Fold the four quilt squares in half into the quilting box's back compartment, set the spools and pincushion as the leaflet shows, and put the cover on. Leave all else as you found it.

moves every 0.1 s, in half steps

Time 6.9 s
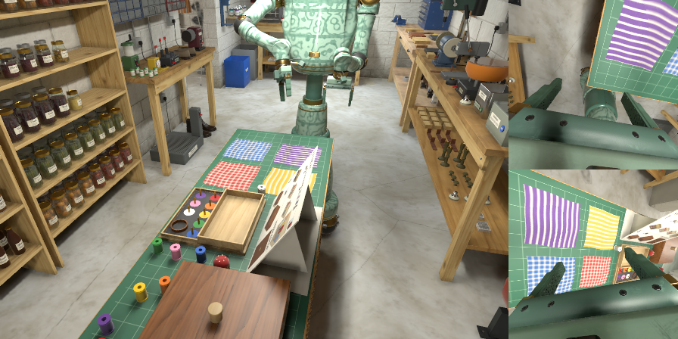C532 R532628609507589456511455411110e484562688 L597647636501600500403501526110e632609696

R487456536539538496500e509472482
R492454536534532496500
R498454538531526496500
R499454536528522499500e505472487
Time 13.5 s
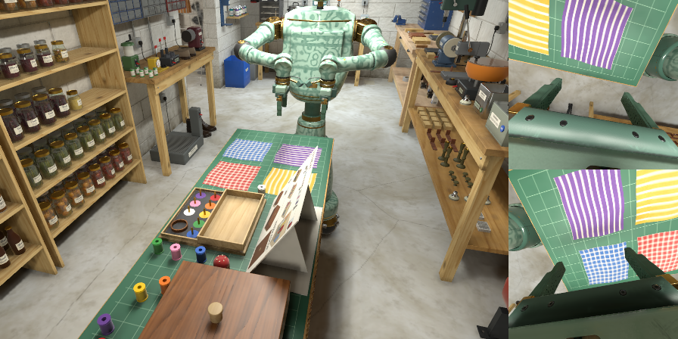C532 R530651625500600500474500403110e483590680 L578651613500600500525500597110e646590637

R500538500e496540495 L502538501e501540494
R500538500e497538494 L500538500e501538494
R502538501e494538494 L500538500e499538493
R502536501e494538494 L499536502e500538491
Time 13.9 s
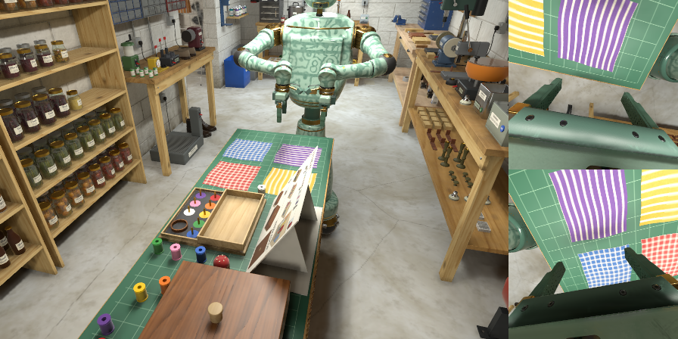C532 R530659625500600500474500403110e482599679 L578659613500600500525500597110e646599636

R502538501e495540493 L499538502e500538491
R499542502e494542494 L502542501e500540491
R499540502e494540494 L502540501e502540492
R500538500e495538493 L502538501e502538492
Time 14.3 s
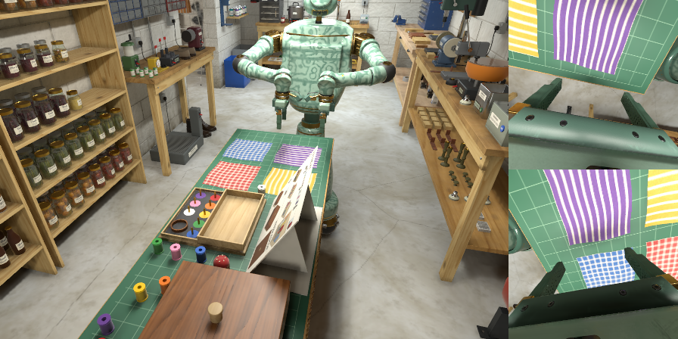C532 R530668625500600500474500403110e481607678 L578668613500600500525500597110e647607634

R500536500e493536492 L500536500e501538489
R500538500e493538492 L500538500e501540489
R501542503e493540492 L499542502e501540489
R501540503e493538492 L499540502e501538489
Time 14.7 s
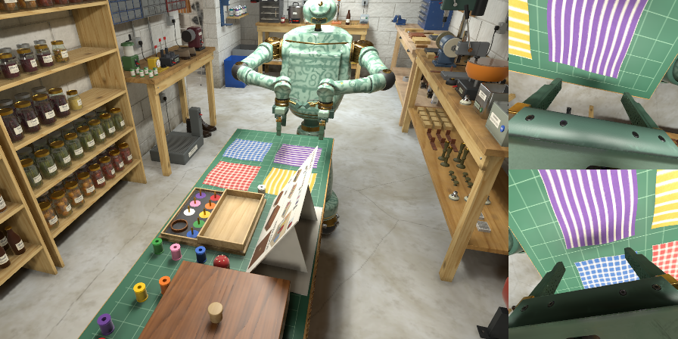C532 R530676625500600500474500403110e479615677 L578676613500600500525500597110e648615632

R501536503e491536491 L501536503e502536488
R500530500e491534491 L502530501e503534486
R500524500e491528491 L502524501e502528488
R500514500e494516494 L500514500e500516491
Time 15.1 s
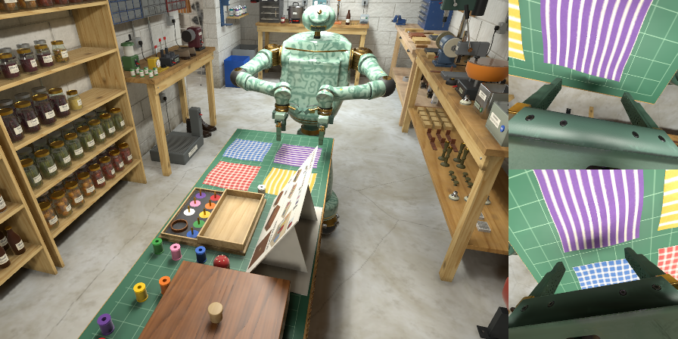C532 R530682625500600500474500403110e477622675 L578682613500600500525500597110e648622629

Re497506496 L501506503e500504496
hold
hold
hold
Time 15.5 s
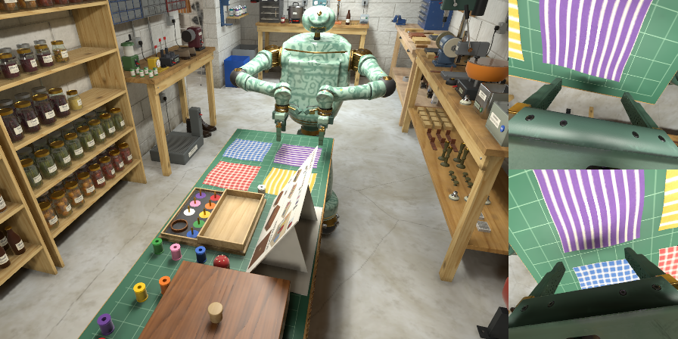C532 R530682625500600500474500403110e477623674 L578682613500600500525500597110e649622629

R502510496500500500489 L494510499500500500489
R506518494500498500478 L488518496500500500478
R507526490 L483524493
R508528489500500500489 L481528492500500500489
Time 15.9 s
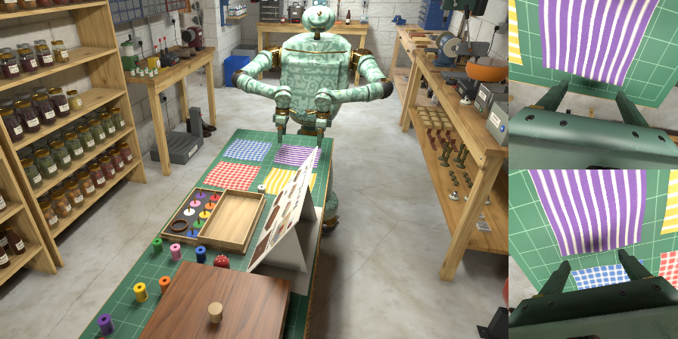C532 R531686624500600500475500403077e478625674 L576686612500600500525500597077e646624629

R509530487 L479532493
R509532487500500500489 L480532491498500499489
R509532487 L480532491
R508530486500498500489 L481530492500500500489
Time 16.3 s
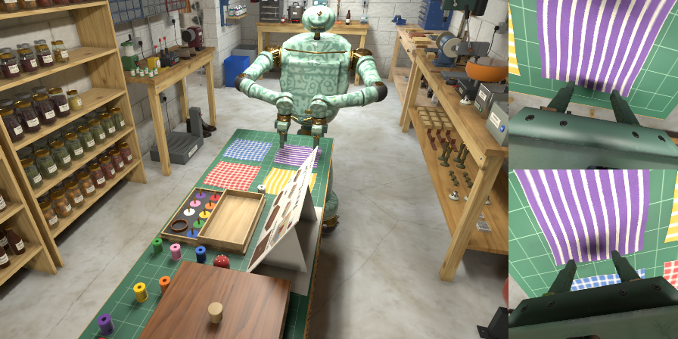C532 R533693621500600501475501403055e482629672 L571693610501600500525500597055e640628629

R508526489 L482526495
R506520492 L487520495
R503510495 L493510496
hold
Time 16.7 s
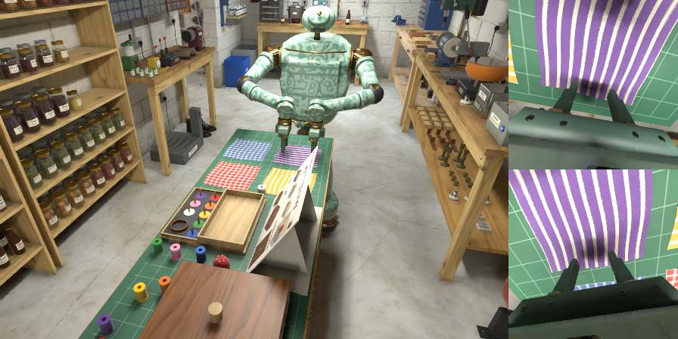C532 R534697619500600501476501403055e485631671 L569697609501600500525499597055e637631630

L499500502
hold
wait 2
R501508503 L502508501
R502516501 L500516500
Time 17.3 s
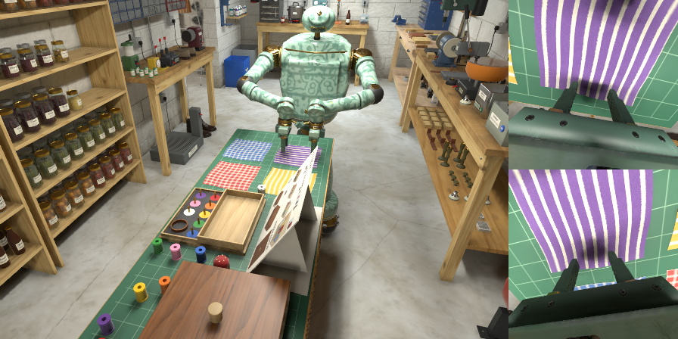C532 R534698619500600501476501403055e485632671 L569698609500600500525500597055e637631630

R500522500 L499520502
R500518500 L500518500
R499514502 L502514501
R499512502 L502512501
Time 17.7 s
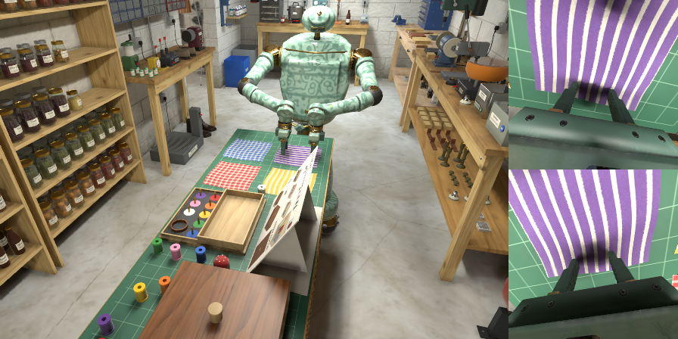C532 R534701619500600501476501403055e486634672 L569701609500600500525500597055e636634631

R500512500 L500510500
R500510500 L500510500
R502506501 L499506502
R502504501 L499504502
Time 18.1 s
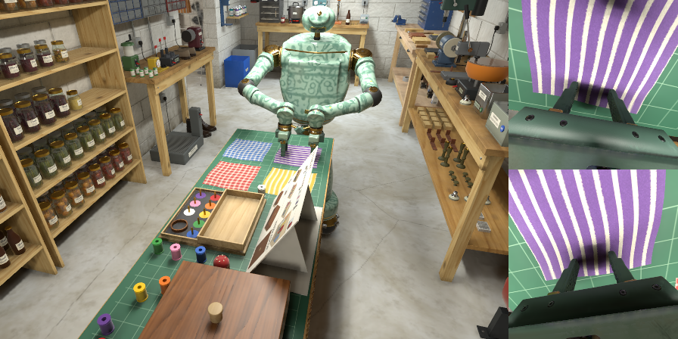C532 R534703619500600501476501403055e487635672 L569703609500600500525500597055e636635631

hold
hold
hold
R499502502498500499496 L502504501500500500495
hold
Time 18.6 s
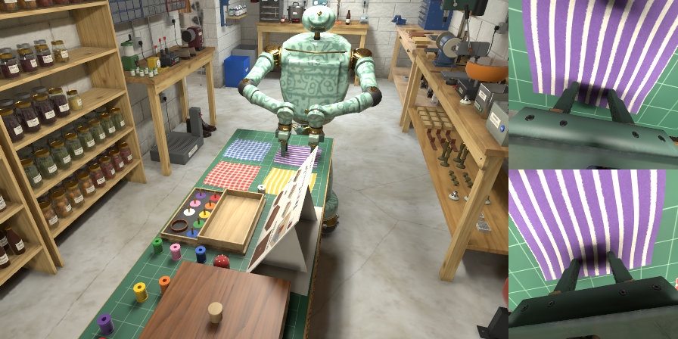C532 R534703619500600500476500403051e487635672 L569703609500600500525500597051e636635632

R500504500
R500504500 L500504500
hold
hold
R500504500500500500496 L500504500500502500496
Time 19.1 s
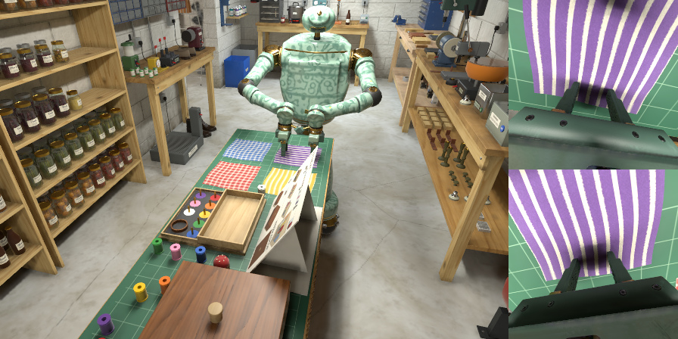C532 R534703619500600500476500403051e486636672 L569703609501600500525500597051e636635632

hold
hold
hold
R498504499500500500495 L502504501500500500495
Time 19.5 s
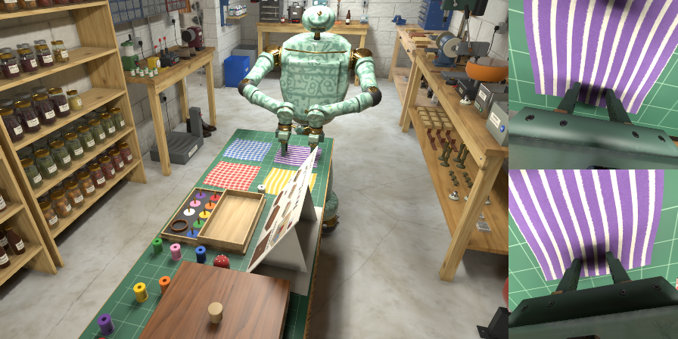C532 R534703619500600500476501403048e487636672 L569703609501600500526500597047e636635632

hold
hold
R499504502499502502496 L500504500500500500496
hold
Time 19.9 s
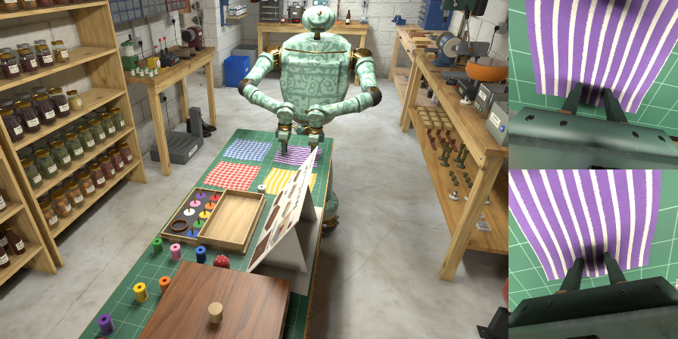C532 R534703619500600500475500403039e487635672 L569703609500600500526500597040e636635632

R500504500500500500500
hold
R500504500498500499495 L500504500500500500494
hold
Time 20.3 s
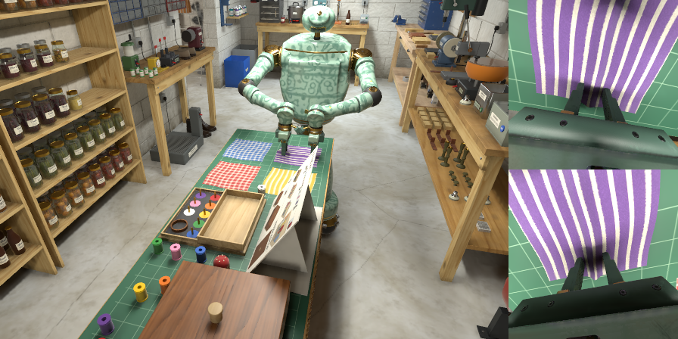C532 R534703619500600500475500403035e487635672 L569703609501600500526500597034e636635632

R498504499500500500500
hold
R498504499500500500496 L500504500500500500496
hold
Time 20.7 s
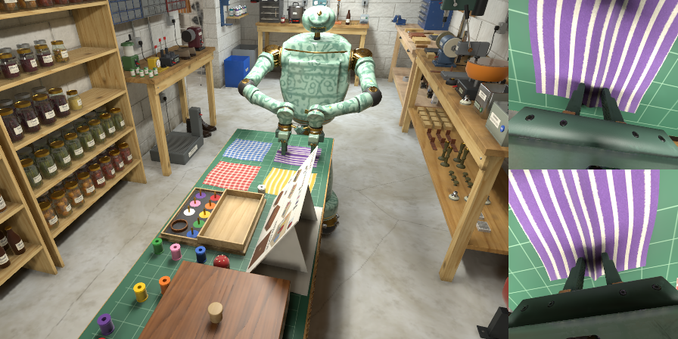C532 R534703619500600501475501403031e487635672 L569703609501600500526500597031e636635632

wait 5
R500506500 L500506500
hold
R498506499500500500495 L500506500500500500495
hold
hold
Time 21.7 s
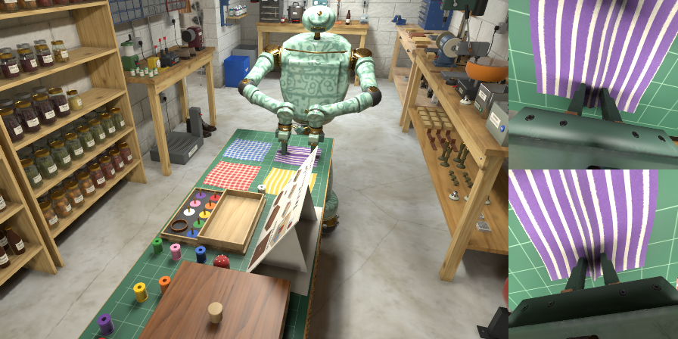C532 R534703619500600501475501403027e487636672 L569703609501600500526500597027e636635632

hold
R500506500499500502495 L500506500500500500495
hold
R500506500500500500495 L501506498500500500495
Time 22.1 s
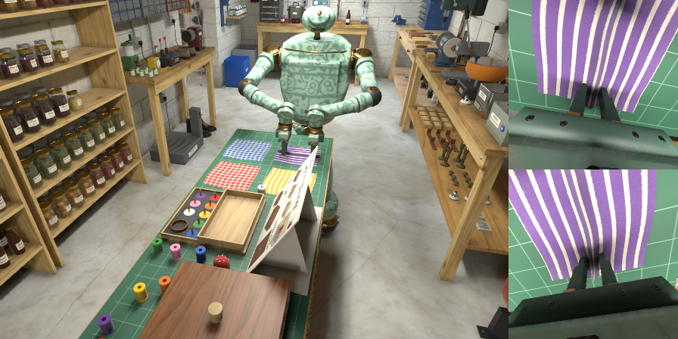C532 R534703619500600500475500403019e487635672 L569703609501600500526500597019e636635632

R498506499
hold
R498506499
R498506499498500499496 L500506500500500500495
hold
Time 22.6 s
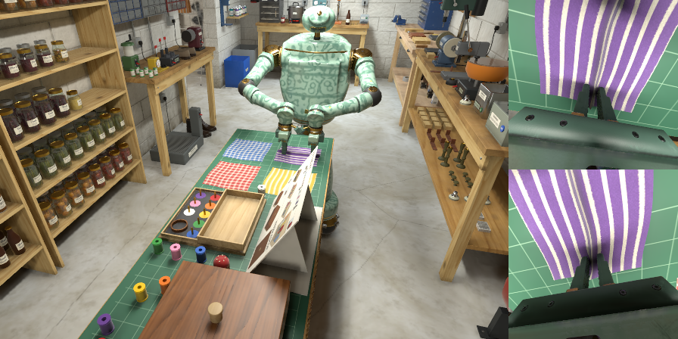C532 R534703619500600500475500403016e487636672 L569703609501600500526500597015e636635632

R498506499500500500494 L502506501500500500494
hold
hold
R498506499499500502495 L501506498500500500495
